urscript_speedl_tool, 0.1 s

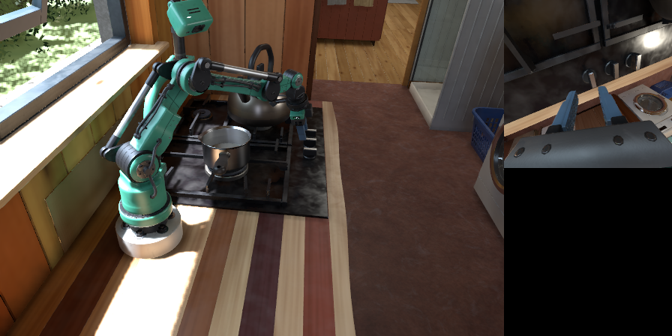R 151 517 961, 25 94 22, 18 -27 94, 30. Camera 1529, 1 56 83, 100 -1 0

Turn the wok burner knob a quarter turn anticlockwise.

speedl(in_tool([-0.014, 0.018, 0.122, 0.00, -0.02, -0.13]), a=5)
rq_move(156)
